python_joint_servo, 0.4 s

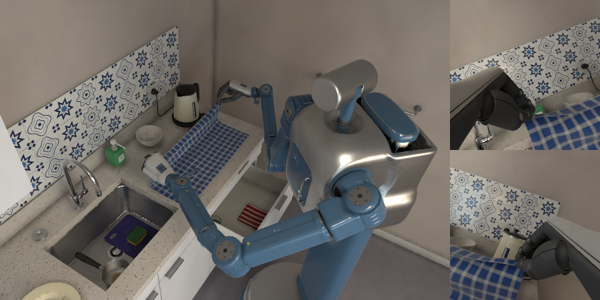R joints 0 14 99 99 73 -77 -48, 246 -901 1116, 70 -18 -69, 53 -52 67, 0, tips 22 60 176, 34 70 177, 8 68 177, -15 61 80, -31 59 72. L joints 60 -2 -92 75 -35 -19 113, 685 -459 1115, 23 -71 -67, -50 50 -71, 0, tips 21 -59 176, 34 -68 177, 9 -69 178, -14 -61 79, -31 -59 72. Torso joints 607. Camera 726 867 2432, -21 -70 -68, -97 25 5
right.servo_j([-0.003, 0.250, 1.730, 1.730, 1.271, -1.350, -0.830])
right.gripper.move(0.000)
right.move_thumb(0.022, 0.060, 0.176)
right.move_index(0.034, 0.070, 0.177)
right.move_middle(0.008, 0.068, 0.177)
right.move_ring(-0.015, 0.061, 0.080)
right.move_little(-0.031, 0.059, 0.072)
left.servo_j([1.042, -0.034, -1.606, 1.303, -0.619, -0.324, 1.964])
left.gripper.move(0.000)
left.move_thumb(0.021, -0.059, 0.176)
left.move_index(0.034, -0.068, 0.177)
left.move_middle(0.009, -0.069, 0.178)
left.move_ring(-0.014, -0.061, 0.079)
left.move_little(-0.031, -0.059, 0.072)
torso.move(0.607)

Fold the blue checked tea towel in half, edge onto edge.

right.servo_j([-0.006, 0.250, 1.731, 1.732, 1.272, -1.354, -0.827])
right.move_thumb(0.029, 0.111, 0.147)
right.move_index(0.026, 0.047, 0.165)
right.move_middle(0.005, 0.044, 0.161)
right.move_ring(-0.015, 0.061, 0.079)
left.servo_j([1.041, -0.031, -1.607, 1.307, -0.615, -0.323, 1.963])
left.move_thumb(0.029, -0.110, 0.148)
left.move_index(0.025, -0.043, 0.166)
left.move_middle(0.005, -0.044, 0.162)
left.move_ring(-0.014, -0.062, 0.079)
left.move_little(-0.030, -0.059, 0.072)
